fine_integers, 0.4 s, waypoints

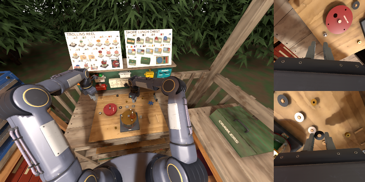R 587 -62 80, 0 0 -100, 82 -58 0, 29. L 565 263 184, 0 0 -100, -64 -77 0, 21. Base. Camera 55 -10 723, 71 -10 -70, -14 -99 0
58741,-6227,8033,27873,14432,57,2874,56489,26252,18384,-29499,10757,17,2136,0,0,0

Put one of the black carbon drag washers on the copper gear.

46285,-3781,18540,25788,17951,2,0,56514,26255,18370,-29493,10753,17,2136,7,-12,1
